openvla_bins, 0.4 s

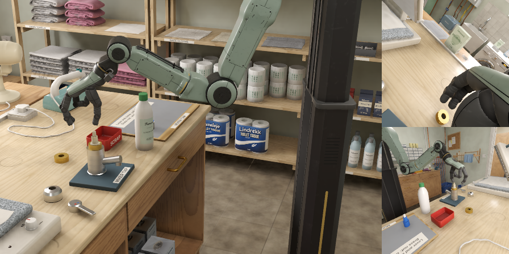R -345 -24 1723, -1 92 40, -100 -5 9, 60, tips 20 17 149, 31 95 150, 8 96 150, -14 48 79. Camera 850, 1 -92 -40

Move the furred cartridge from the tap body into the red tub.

156 135 108 128 123 125 133 128 128 128 128 128 128 128 128 128 128 128 128
